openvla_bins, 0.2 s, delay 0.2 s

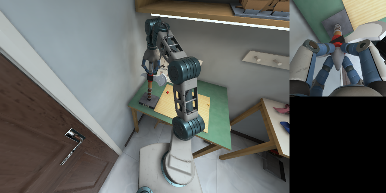R 44 -184 689, 0 64 77, -13 76 -64, 25, tips 0 -21 158, 22 0 158, 0 23 159, -23 0 159. Base. Camera 772, 0 -64 -77

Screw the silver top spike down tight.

128 128 128 128 142 144 14 128 127 128 129 128 128 128 130 128 126 128 128 128 128 128
